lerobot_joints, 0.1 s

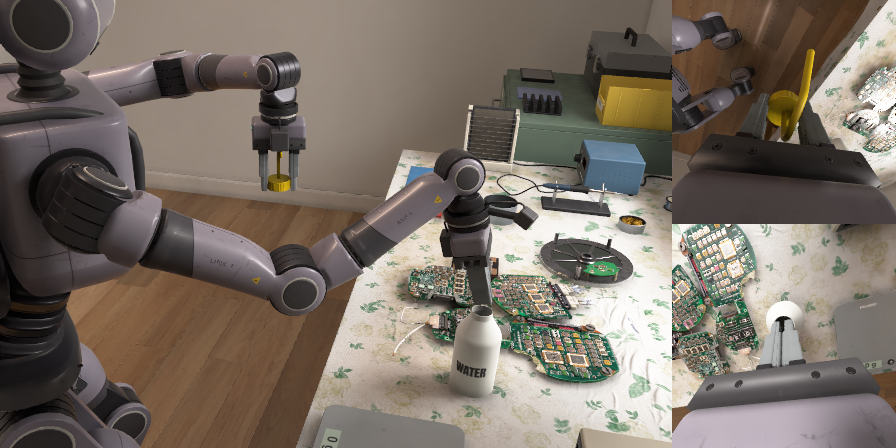R joints 57 16 8 66 -7 -111 -152, 577 -450 183, 18 -21 -96, -76 -66 0, 5. L joints 96 -3 -80 73 -86 101 141, 429 -51 256, -1 1 -100, 90 -43 -1, 43. Torso joints 353. Camera -96 -1042 743, 49 74 -46, 84 -54 3
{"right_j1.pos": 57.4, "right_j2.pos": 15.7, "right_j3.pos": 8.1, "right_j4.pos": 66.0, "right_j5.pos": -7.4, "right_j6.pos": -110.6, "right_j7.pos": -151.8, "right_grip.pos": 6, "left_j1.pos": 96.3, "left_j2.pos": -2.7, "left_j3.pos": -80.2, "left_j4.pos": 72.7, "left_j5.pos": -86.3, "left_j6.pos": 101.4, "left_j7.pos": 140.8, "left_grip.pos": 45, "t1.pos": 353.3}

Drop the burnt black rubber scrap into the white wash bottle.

{"right_j1.pos": 58.2, "right_j2.pos": 16.0, "right_j3.pos": 8.4, "right_j4.pos": 63.1, "right_j5.pos": -7.0, "right_j6.pos": -109.6, "right_j7.pos": -151.9, "right_grip.pos": 7, "left_j1.pos": 96.3, "left_j2.pos": -2.7, "left_j3.pos": -80.2, "left_j4.pos": 72.7, "left_j5.pos": -86.3, "left_j6.pos": 101.4, "left_j7.pos": 140.8, "left_grip.pos": 35, "t1.pos": 353.2}
